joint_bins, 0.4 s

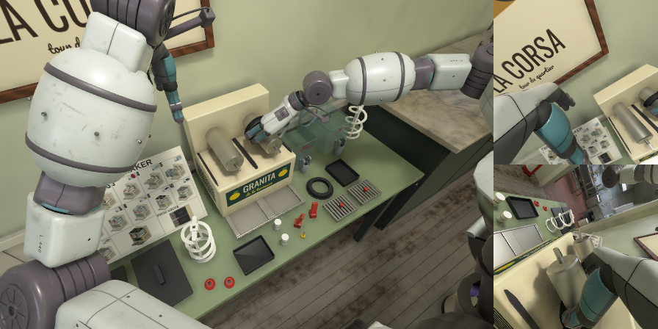R joints 122 55 -104 108 97 -31 -59, 764 -131 257, 57 5 -82, -9 100 0, 76, tips 22 10 153, 30 106 154, 6 107 154. L joints 105 37 -38 109 56 -115 47, 723 179 547, 0 0 -100, -100 0 0, 119, tips 21 14 152, 30 -130 154, 6 -130 154. Torso joints 435. Base. Camera 214 277 869, 56 -34 -75, -54 -84 -2

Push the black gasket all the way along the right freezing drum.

121 116 137 101 149 122 102 164 128 128 128 128 128 128 128 128 128 128 128 128 128 128 128 128 255 128 128 128 128 128 128 128 128 128 128 128 128 128
